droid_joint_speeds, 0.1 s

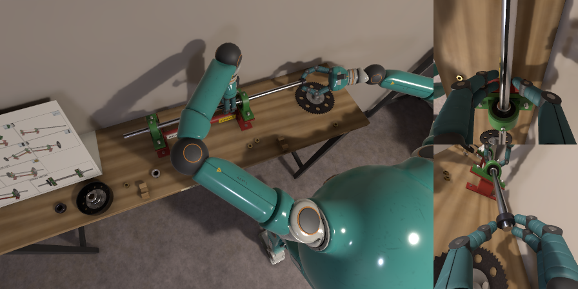R joints 73 80 -38 120 -72 23 -152, 546 -80 104, 41 87 -28, 78 -17 60, 25, tips 0 -22 146, 12 22 147, -12 17 145. L joints 134 76 -86 92 -71 96 45, 548 254 112, 0 0 -100, 100 0 0, 23, tips 0 20 146, 12 -19 147, -12 -20 147. Torso joints 333. Base. Camera 96 463 841, 39 -16 -91, -35 -94 1

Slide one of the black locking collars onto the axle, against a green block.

[0.02, -0.02, -0.02, -0.01, -0.02, 0.01, 0.01, 0.92, 0.000, 0.000, 0.000, 0.000, 0.000, 0.000, 0.000, 0.000, 0.000, 0.00, 0.00, 0.00, 0.00, 0.00, 0.00, 0.00, 0.82, 0.000, -0.017, -0.006, 0.000, 0.000, 0.000, 0.000, 0.015, -0.005, 0.000, 0.000, 0.000, 0.00]
